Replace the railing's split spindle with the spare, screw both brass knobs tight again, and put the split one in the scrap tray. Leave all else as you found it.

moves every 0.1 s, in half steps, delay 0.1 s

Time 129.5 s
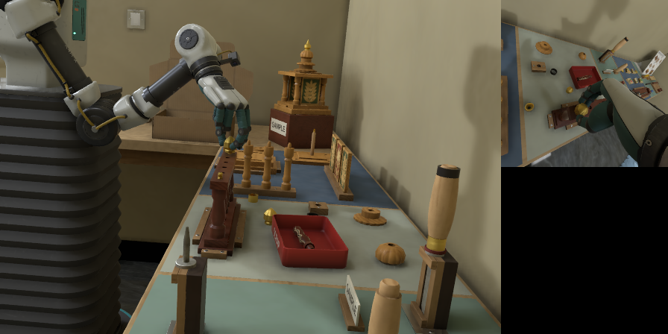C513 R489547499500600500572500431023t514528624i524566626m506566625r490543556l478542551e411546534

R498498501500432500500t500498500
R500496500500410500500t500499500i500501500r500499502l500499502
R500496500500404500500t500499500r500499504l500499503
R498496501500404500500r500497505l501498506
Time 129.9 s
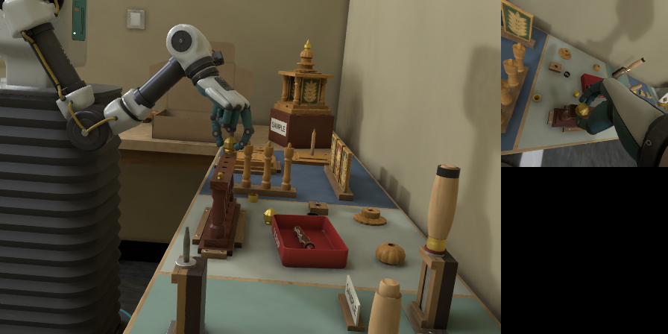C513 R489547498500600500593500464030t514525624i524570626m506570625r490543556l478542551e408548523

R498496504502402499500r500499506l500499504
R498496504502398499500l500500503
R500496503502394499500r500501503l500500502
R500496503502388499500r500500502
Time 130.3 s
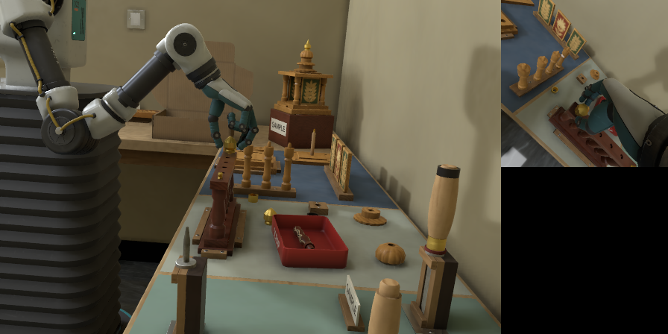C513 R489547498499600500595501530030t514524624i524570626m506570625r490541563l478540557e405546498

R500496503502388499500t501504500i500494500m500495500r500499502l501499502
R498496504502396499500
R498494504502416499500i500494500m500495500
R500494503503446500500t500501500i499499500m500500499
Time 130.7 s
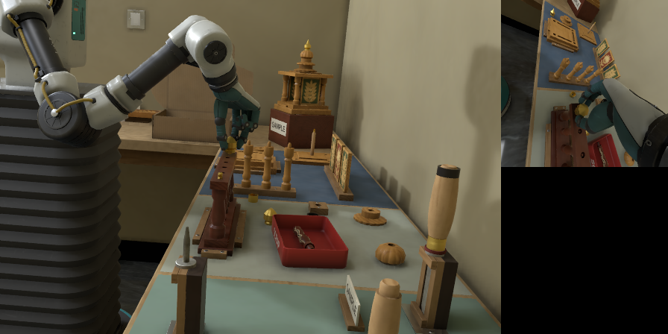C513 R489547498500600499549501587024t515527624i524566626m506566625r490540566l479539559e412537486

Rt499508498i499497498m500498498r500501499l500500499
R498496501500504500500t500514496i499494498m500495498r500500497l500500497
R497496503500532500500t499511497i500496499m500496499
R498496504500564500500i499496499m500495499r500500497l501501497
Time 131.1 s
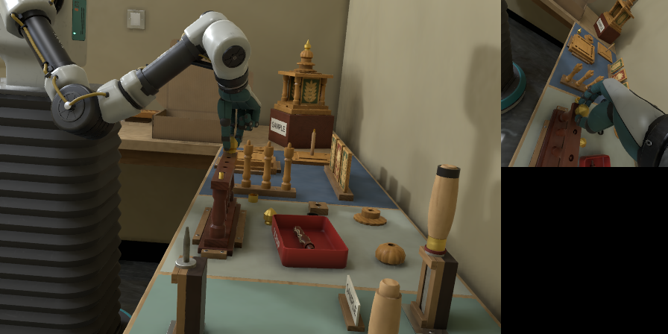C513 R489547498500600501528500596021t516528624i523563625m506565624r490540564l479539558e416534486

R498496504500590500500i499496499r500500497
R500496503500608500500t501510498r500500497l501501498
R500496503500614500500t502511498m499494498r500500497l500500498
R500496503500610500500t502513497i499495499m499493498l500500498
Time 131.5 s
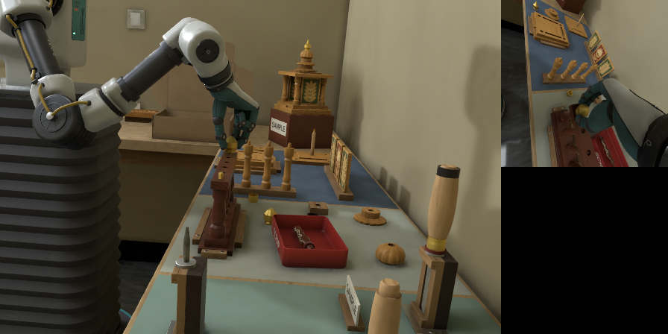C513 R489547499500600501575500566021t515528624i523563625m507565625r490540561l479540555e407541488

R498496501498602501500t502514496i499494498m500492497r500501497l500500498
R498496501498600501500t501515495i499493498m500492497
R498496501498600501500t501517495i499492498m500491497l500501499
R498496501498598501500r499501499l500501499
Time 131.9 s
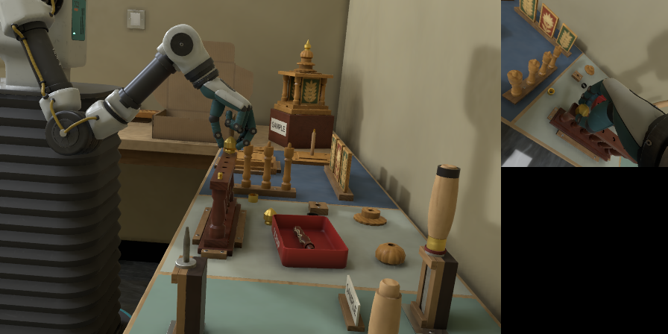C513 R489547499500600502600500498020t516529624i523563625m506565625r491541557l479540552e405549510

R498496501497596503500
R498496501497582503500t500509498i499496499m500495499
R497496503498554501500t500501500i500500499m500499500r501499500l500499500
R497496503498524501500t500498500i500502500m500502500
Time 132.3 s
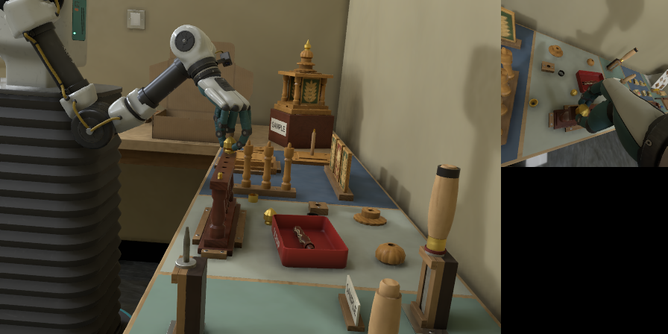C513 R489547499501600501579500438021t515528624i524563625m507565625r490541557l478541551e410547531

R497496503498502501500t501497500i500504500m500504500
R498496501498478501500t501497499
R498498501500448500500t500498500i500502500
R498498501500424500500i500503500r499500503l501499502
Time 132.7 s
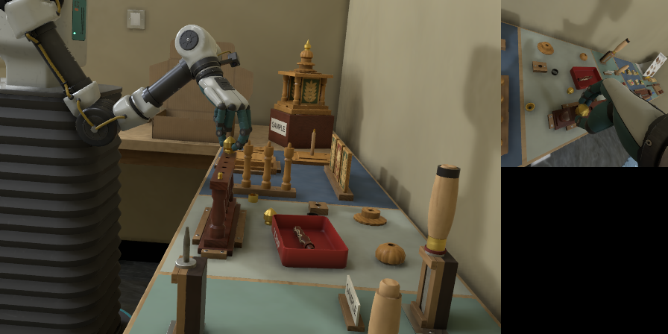C513 R489547499500600500575500434027t516525624i524566625m507569626r491540557l478540551e410546533

R497498500500408500500r499499504l501499505
R498496501500402500500r499500506
R497496503500402500500i500501500
R498494504502400499500r500500502l500500502
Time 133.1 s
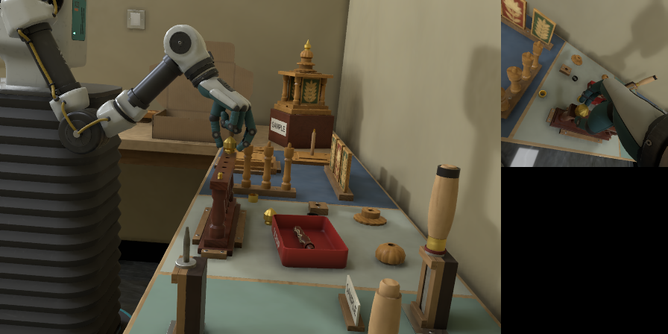C513 R489547498500600500599500487030t516524624i524569625m507569626r490540561l479539556e407549515

R498496504502398499500r500500502l500500502
R498494504502394499500r500500502
R498496504502394499500r500500502l500500502
R498494501503396500500t499505500i500495500m500494500r500500502
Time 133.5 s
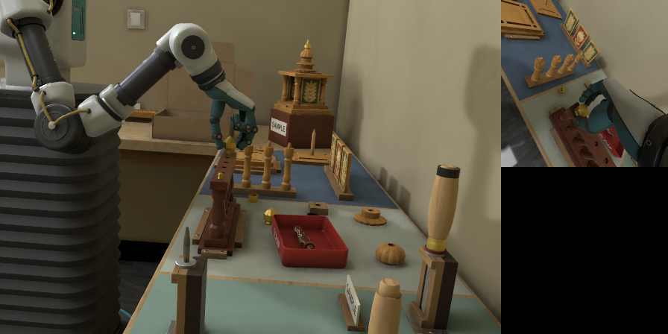C513 R489547498500600499584501554031t516524624i524570625m507569626r490540564l479539558e406543491

R498496501503402500500
R500494503502418499500t500501500i500495500m500495500
R498496504502452499500t500502499i499500500m500499499
Rt500509498i499498499m500497498r500500498l500500499
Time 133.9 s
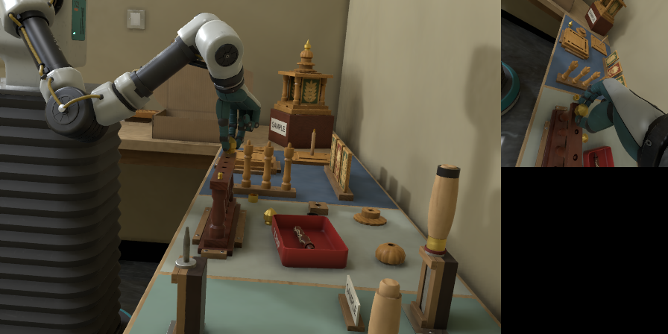C513 R489547498500600500533500594024t516526625i524565625m507564626r490540566l479539559e415535486

Rt500515496i499495498m499494497r500500497l501500497
Rt500510498i500498499m499496499r500500497
Rt500508499r500500497l501501497
R501494504500520500500t500510497i500497499m500495498r500500497
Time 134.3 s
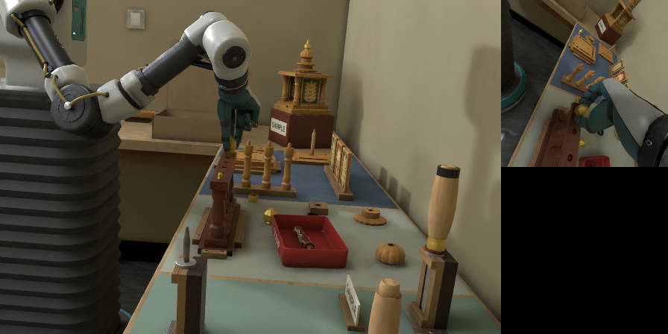C513 R489547498500600501525499597022t516527624i523564625m506564625r490540563l479539557e417534487

R501494504500550500500t500511497r500500497l500500498
R500494503498580501500t501512497i500496499m500494498r500500497l500500498
R497494503500596500500l500500498
R497494503499604498500r500501497l500501498
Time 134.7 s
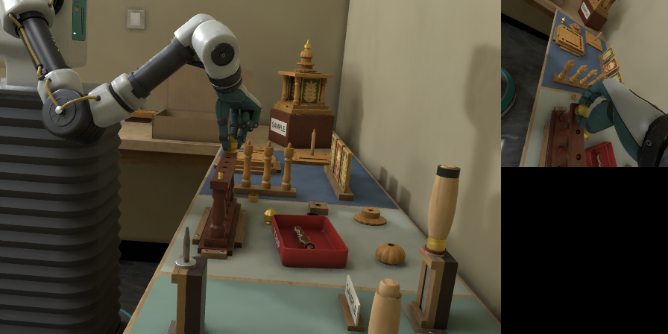C513 R490547499499600500553500585021t515528624i523564624m506564625r490540560l479540554e411537486

R498494504499606498500t502514496i499495499m500492497l500501498
R500494503500604500500t502515496i499494499m500491497
R500494503500600500500t502517495i499493498m500491496r500501499l500501499
R500494503498600501500
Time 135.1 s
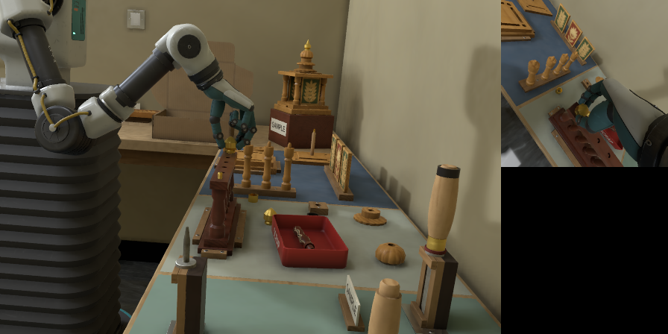C513 R489547499500600501593500537021t515528624i524564625m506564625r490541557l478541552e404546498

R497494503498600501500r500501499
R497494503498598501500t503517495r499501499
R497494503498592501500
R498494504497576503500t502510497i499496499m500495498r500501500
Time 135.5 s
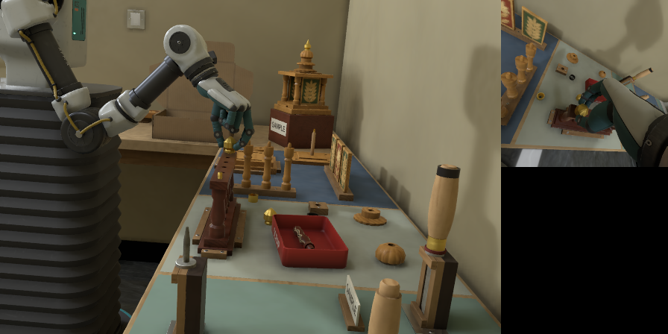C513 R489547498501600501595500470020t515528624i524563625m507564625r490542556l478542551e408548524

R498494504497550503500t500502500i500499500m500499500r501500500
Rt500498500i500502500m500502500
R500496503498498501500t500496500i500504500m500503500
R500496503501476502500m500503500
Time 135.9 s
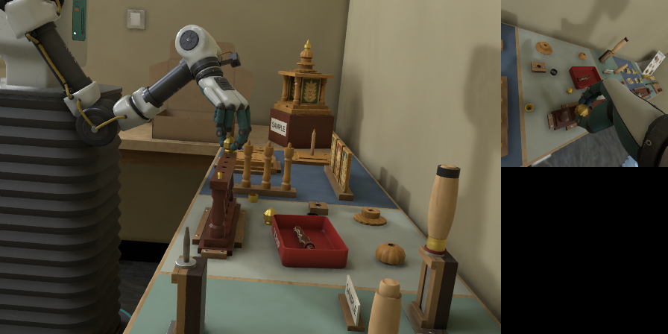C513 R489547499501600500572500430023t515527624i524564625m507565626r491542556l478542551e411546534

R498498501501444502500i500502500m500502500
R498498501500418500500i500501500m500502500r500498503l500500502
R498498501499404498500i500502500m500502500r499498506l500498505
R497496503500400500500l500499503
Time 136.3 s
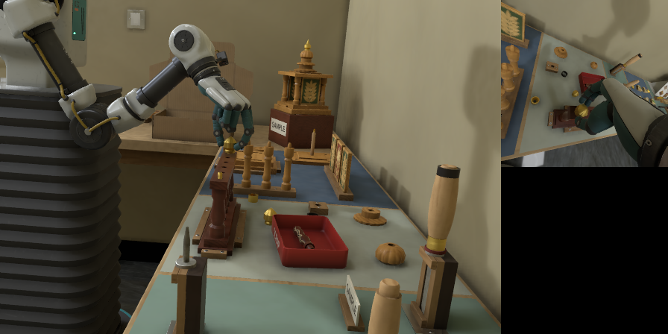C513 R490547499500600500591500457029t515524624i524567625m507568625r491541557l478542552e409548526

R497496503500398500500l501498505
R497496503500398500500r500500502
R498498504502396499500r500500502
R498496504503390500500r500500502l500500502
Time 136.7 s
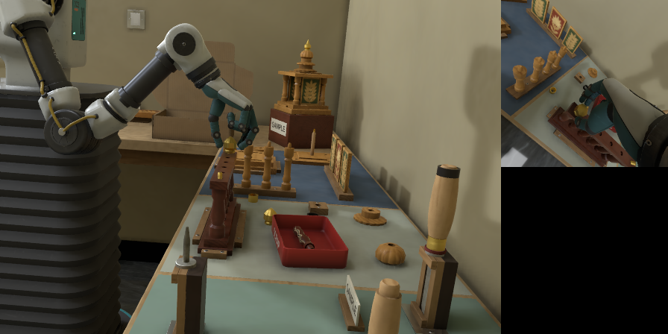C513 R489547498500600499597500525031t515524624i524569625m507570626r490540563l479539558e405547501

R498496504503386500500t500505500i500497500m500494499r500500503
R498494501502390499500
R498496501502408499500i500497500m500495500
R500496503502438499500t500499500i500497500m499500500
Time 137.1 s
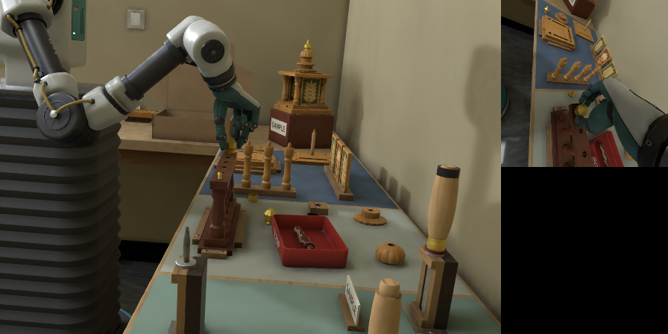C513 R489547499500600500560501580027t515526624i524568625m507567625r490540565l478539559e411537486

R498496504500468500500i500497500
R497496503500496500500t500503499i500501500m500499499
R498496501500522500500t500510498i499499500m500496499r500501498l500500499
R498496501500556500500t501516496i499496499m500493498r500500497l501500497
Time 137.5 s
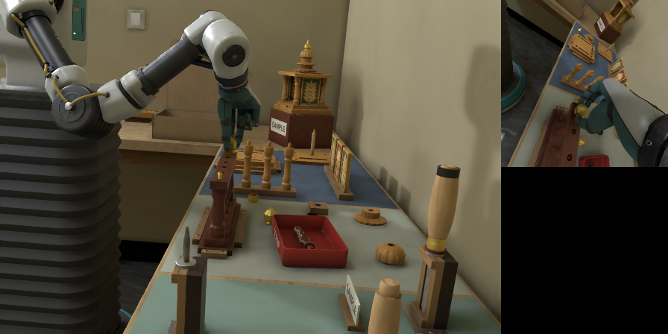C513 R489547499500600500527500596025t515525624i524565625m506565625r490540566l478539560e417534487

R497498503500584500500t501517495i499493498m500492497r500500497
R498498504500604500500m500492497r500500497l501501497
R498498504500612500500t502516496r500500497
R499496506500610500500m499491497r500500497l500500498
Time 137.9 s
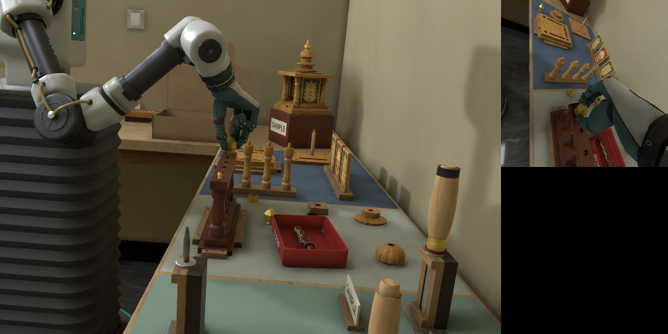C513 R489547498500600500564500577020t514529624i524565625m506564625r490540563l479539557e407540487

R501496504500604500500r500500497l500500498
R500498503500600500500
R500498503500600500500t504516495m500492497r500501497l500501498
R498498504498600501500
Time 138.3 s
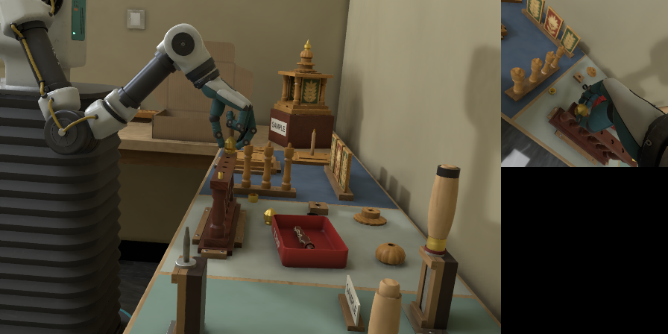C513 R489547498500600501600500504020t514529624i524564625m506563625r490540559l479540554e405548508

R498498504498600501500
R498498504497590503500t502511497i499496499m500495498l500500499
R501498504498564501500t500503500i500499500m500498500l500500501
R501496504498532501500t500499500i500501500m500501500r500500501l500500501
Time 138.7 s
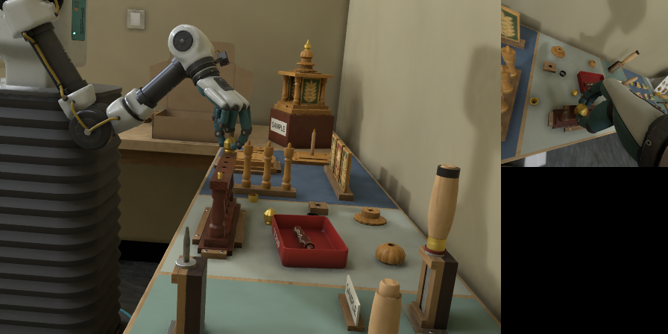C513 R489547498501600501581500441020t515529624i524565625m506563625r490541557l478541552e409547531

R500498503498506501500t500497500i500503500m500503500
R500498503498486501500t501497500i500504500m500504500
R500498503500458500500i500502500
R497496503500432500500m500501500
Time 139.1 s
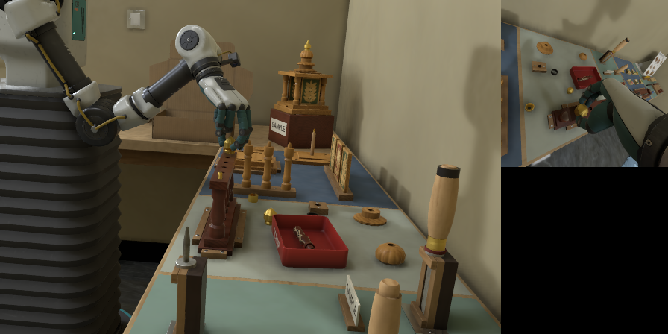C513 R489547499500600500574500433027t514525624i524567625m506567625r490541558l478541553e410546533

R496496501500412500500m500501500r500500502l500500501
R498496501500402500500i500501500m500502500r500499504
R498496501500400500500l501498503
R498496504500402500500r500499503l501498503
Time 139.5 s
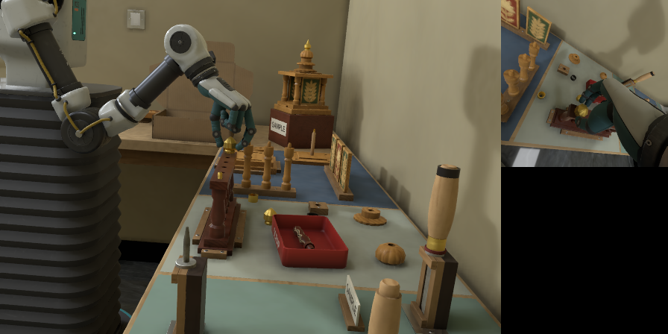C513 R490547498500600500598500482029t515524624i524568625m506569625r490540560l478541554e407549517

R498496504500400500500i500501500r500500502l501499503
R498496504502396499500r500500502
R497496503503394500500r500500502l500500502
R498496501503394500500t500504500i500498500m501497500r500501502l500500502
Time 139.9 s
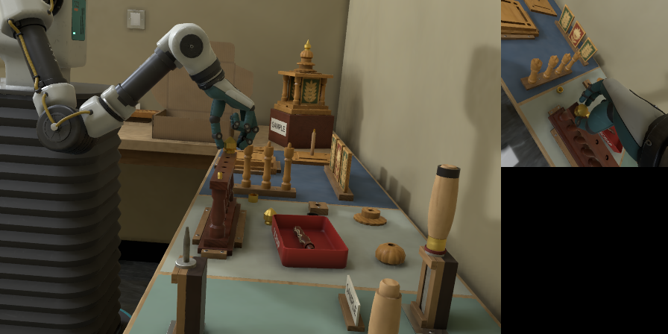C513 R489547499500600499587501550031t515524624i524570625m506570625r490540564l479539557e406544493

R498494501502402499500t500505500i500496500m501495500
R500494503502412499500t500505500m500495500
R500494503502444499500t500499500i500496500m500496500
R500496503501474502500i500496501m499500500
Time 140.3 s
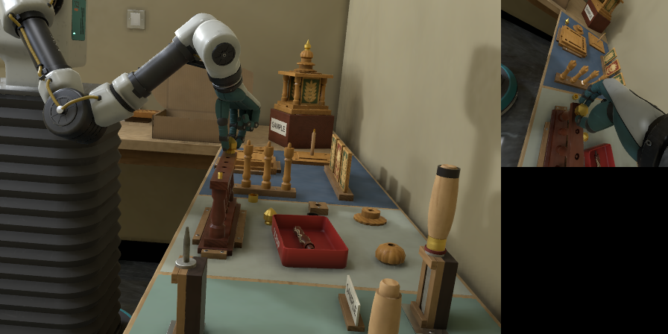C513 R489547498500600500536500593024t515527625i524566625m507566625r490540566l479539559e415535486

Rt500508498i500499500m500498499
R497496503500500500500t501515497i499497499m500495498r500500497l500500498
Rt501516496i499497498l501500497
Rt501513496r500500497
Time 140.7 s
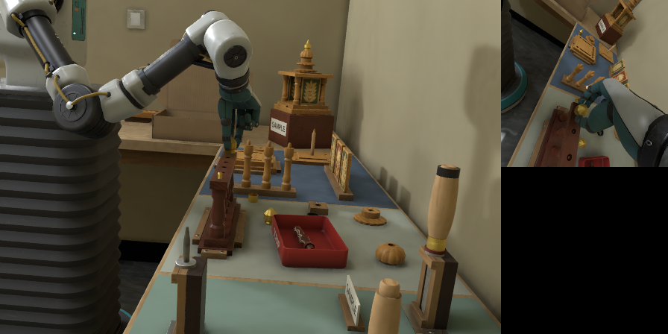C513 R489547498500600500525500597022t515528624i524565625m506564625r490541565l479539559e417534487

R498496504500512500500t502515495i499494498m500493497r500500497l501501497
R498496504500542500500t502516495
R498496504500572500500r500500497l500500498
R498496504500592500500r499500497l500500498
